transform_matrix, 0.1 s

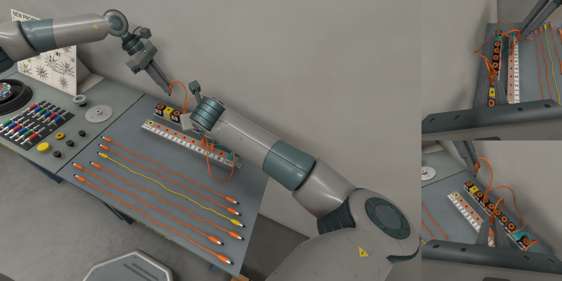R 686 -46 179, 54 36 -76, 63 -77 8, 13. L 772 137 199, 15 -56 -82, -97 -23 -2, 13. Base. Camera 263 -250 682, 58 20 -79, 42 -90 8
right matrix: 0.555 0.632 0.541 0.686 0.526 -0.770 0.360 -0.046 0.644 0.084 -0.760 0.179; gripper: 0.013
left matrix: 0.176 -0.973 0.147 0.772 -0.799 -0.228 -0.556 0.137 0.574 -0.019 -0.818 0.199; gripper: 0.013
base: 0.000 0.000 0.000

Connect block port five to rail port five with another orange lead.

right matrix: 0.532 0.575 0.621 0.689 0.397 -0.818 0.417 -0.029 0.748 0.025 -0.663 0.135; gripper: 0.000
left matrix: 0.182 -0.967 0.178 0.779 -0.704 -0.255 -0.663 0.126 0.687 -0.004 -0.727 0.165; gripper: 0.000
